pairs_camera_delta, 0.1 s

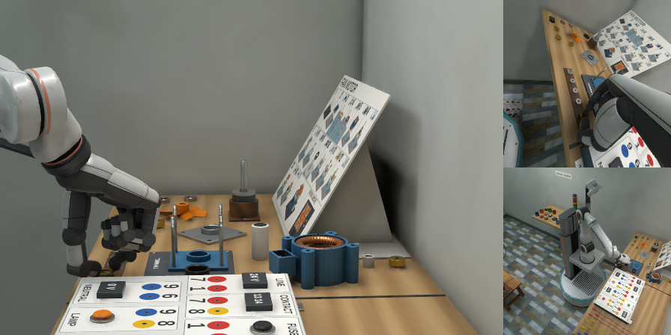R -205 153 1146, 0 98 19, 62 -15 77, 8, tips 25 44 155, 26 85 157, 9 61 94, -14 58 84, -30 58 76. Base. Camera 390, 0 -98 -19

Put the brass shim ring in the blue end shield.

position x=+5 y=-29 z=-1 rotation rx=+0.0 ry=+6.1 rz=+1.2 grip=-8 thumb thumb_x=+1 thumb_y=+8 thumb_z=-3 index index_x=+1 index_y=-9 index_z=-4 middle middle_x=+0 middle_y=+0 middle_z=-3 ring ring_x=-1 ring_y=+1 ring_z=-3 little little_x=+0 little_y=+1 little_z=-2 | base forward=+0 left=+0 turn_left=+0.0
